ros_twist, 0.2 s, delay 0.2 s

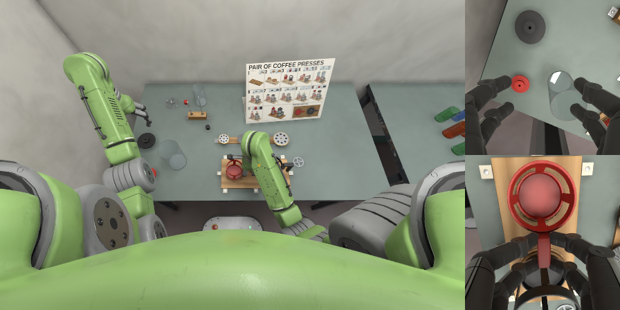R 365 -69 105, 7 1 -100, 100 -1 7, 8, tips 18 -10 144, 18 14 145, -18 14 146, -18 -11 146. L 481 377 259, 0 0 -100, 45 -89 0, 73, tips 18 44 147, 18 -44 147, -18 -44 146, -18 44 147. Base. Head 0 66. Camera 90 1 852, 41 0 -91, 0 -100 0

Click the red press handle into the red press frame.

right_twist: {linear: {x: -0.002, y: 0.000, z: 0.001}, angular: {x: 0.00, y: 0.00, z: 0.00}}
right_gripper: {position: 0.012}
right_thumb: {thumb_x: 0.000, thumb_y: -0.039, thumb_z: 0.015}
right_index: {index_x: 0.000, index_y: 0.051, index_z: 0.016}
right_middle: {middle_x: 0.000, middle_y: 0.052, middle_z: 0.016}
right_ring: {ring_x: 0.000, ring_y: -0.052, ring_z: 0.021}
left_twist: {linear: {x: -0.002, y: 0.001, z: 0.000}, angular: {x: 0.00, y: 0.00, z: 0.00}}
left_gripper: {position: 0.073}
left_thumb: {thumb_x: 0.000, thumb_y: 0.000, thumb_z: 0.000}
left_index: {index_x: 0.000, index_y: 0.000, index_z: 0.000}
left_middle: {middle_x: 0.000, middle_y: 0.000, middle_z: 0.000}
left_ring: {ring_x: 0.000, ring_y: 0.000, ring_z: 0.000}
cmd_vel: {linear: {x: 0.000, y: 0.000}, angular: {z: 0.00}}
head: {pan: 0.00, tilt: 0.00}
